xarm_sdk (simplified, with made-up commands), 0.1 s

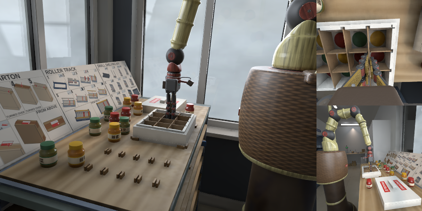R 506 9 75, -1 0 -100, 17 -98 0, 2. Base. Camera 102 972 395, 43 -87 -26, -89 -46 6
arm.set_servo_cartesian([505.9, 9.5, 74.9, -180.0, 0.3, 10.0])
arm.set_gripper_position(13)
base.move(0.0, 0.0, 0.0)

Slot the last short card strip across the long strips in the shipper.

arm.set_servo_cartesian([506.6, 9.1, 70.5, -180.0, 0.3, 10.0])
arm.set_gripper_position(2)
